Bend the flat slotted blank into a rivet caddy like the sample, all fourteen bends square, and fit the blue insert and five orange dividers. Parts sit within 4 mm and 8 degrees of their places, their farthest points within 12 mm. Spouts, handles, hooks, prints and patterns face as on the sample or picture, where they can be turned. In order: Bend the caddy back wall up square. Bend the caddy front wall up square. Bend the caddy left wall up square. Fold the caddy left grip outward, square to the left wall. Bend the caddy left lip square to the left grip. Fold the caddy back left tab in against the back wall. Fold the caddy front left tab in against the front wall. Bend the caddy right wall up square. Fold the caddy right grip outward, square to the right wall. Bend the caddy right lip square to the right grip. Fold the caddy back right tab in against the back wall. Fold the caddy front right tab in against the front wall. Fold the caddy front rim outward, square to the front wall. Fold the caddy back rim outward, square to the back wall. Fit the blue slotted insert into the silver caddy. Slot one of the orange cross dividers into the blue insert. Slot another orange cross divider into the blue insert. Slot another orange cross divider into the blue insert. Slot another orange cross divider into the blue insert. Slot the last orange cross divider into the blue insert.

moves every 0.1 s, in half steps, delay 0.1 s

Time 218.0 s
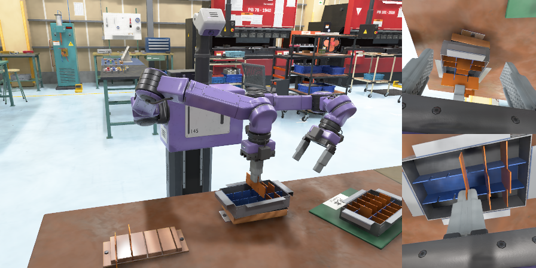C519 R545612469500600500593500537001e464541487 L589606487450584479537499407094e633572580

R498524501
R500526500
R500528500
R500530500
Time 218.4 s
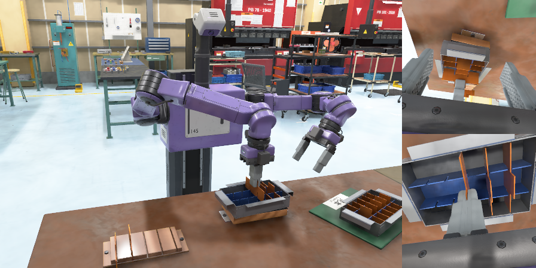C519 R545617469500600500593500537001e465543486 L589606487450584479537499407094e633572580

R500530500e501518491
R500530500
R500526500
R500520500
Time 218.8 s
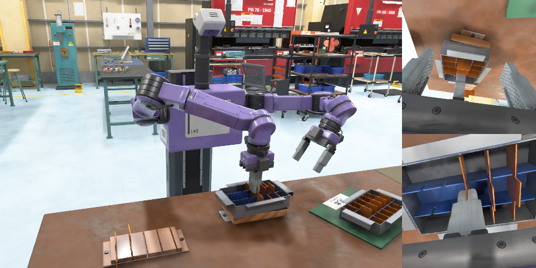C519 R545622469500600500593500537001e465546485 L589606487450584479537499407094e633572580

R498514501
R498506501
hold
hold
R500502500500500500523
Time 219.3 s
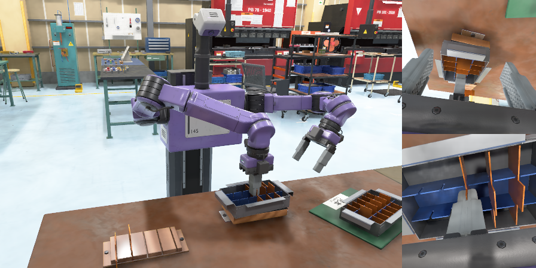C519 R545623469500600500593500537001e465546484 L589606487450584479537499407094e633572580

hold
hold
hold
R500486500
R500460500
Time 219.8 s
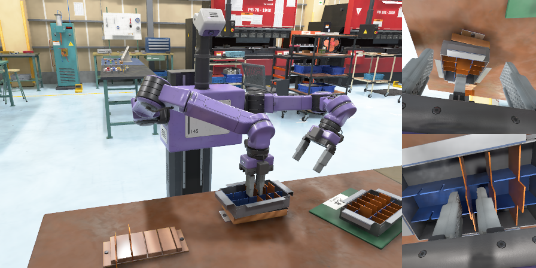C519 R545624469500600500593500537024e465546484 L589606487450584479537499407094e633572580

R494442496
R485440493
R469454484e468484499
R450474474e452494492
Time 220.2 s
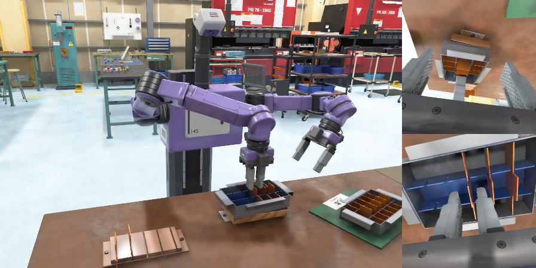C519 R543615469500600500593500537024e462542486 L589606487450584479537499407094e633572580

R428492460500502500500e436500487
R409502448500504500500e421502488
R393504441e411504490
R386504437500504500500e406508492
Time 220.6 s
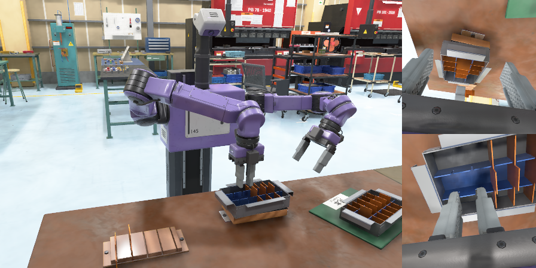C519 R531613462500600500593500535024e450542484 L589606487450584479537499407094e633572580

R383504436501504502500e407512496
R382506434501504502500e409516501
R382506434501504502500e414520504
R382506434500504500500e416520509
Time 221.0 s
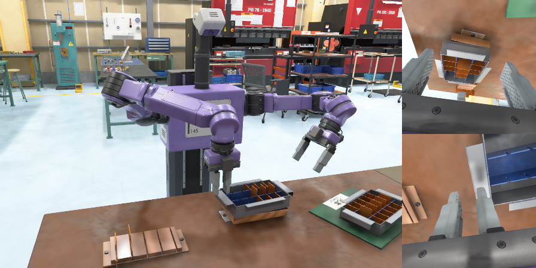C519 R511614451500600500594500533024e434544484 L589606487450584479537499407094e633572580

R383504436500504500500e419520512
R383506436500504500500e428524511
R383504436501504502500e435524513
R385506435501506502500e441526513
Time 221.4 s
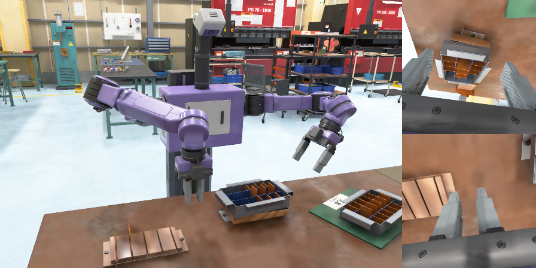C519 R494615441501600500595499532024e423547485 L589606487450584479537499407094e633572580

R393504439e450524514
R404504448
R431504461498502501500
R460502478
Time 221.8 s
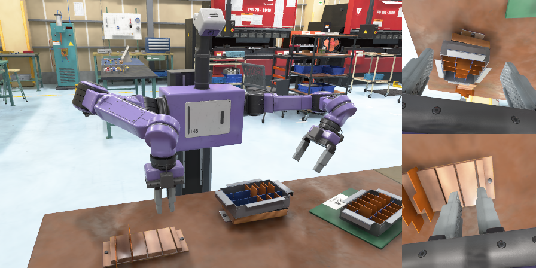C519 R474616430500600501596499529024e413552488 L589606487450584479537499407094e633572580

hold
hold
hold
hold
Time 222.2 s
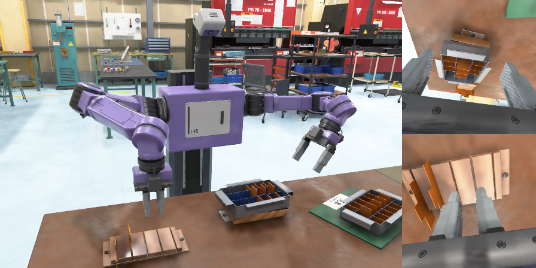C519 R471616428500600500596500529024e412552488 L589606487450584479537499407094e633572580

R474502488
R448506474
R426512465
R423522464e476524504
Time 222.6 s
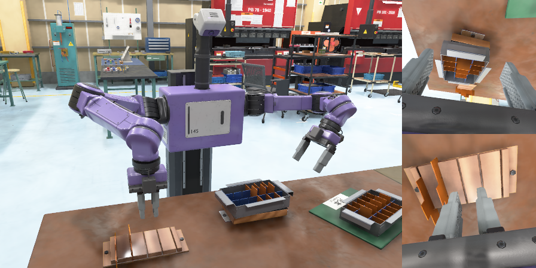C519 R466616426500600500596500529024e411553488 L589606487450584479537499407094e633572580

R438542471501500502500e483528500
R462562482e490532495
R482568492
R492560496
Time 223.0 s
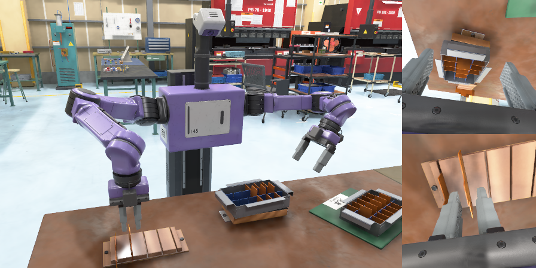C519 R456626421500600501596500529024e408558488 L589606487450584479537499407094e633572580

R497538499
hold
hold
R500500500500500500476
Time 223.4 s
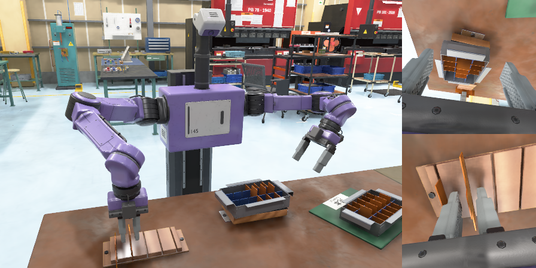C519 R456630421499600500596500529024e408560488 L589606487450584479537499407094e633572580

hold
hold
hold
hold
hold
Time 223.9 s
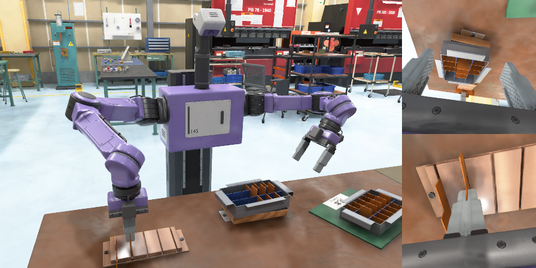C519 R456630421499600501596500529001e408560488 L589606487450584479537499407094e633572580

R500474500
R500444500
R503410501
R506394504e502468510
R519400512
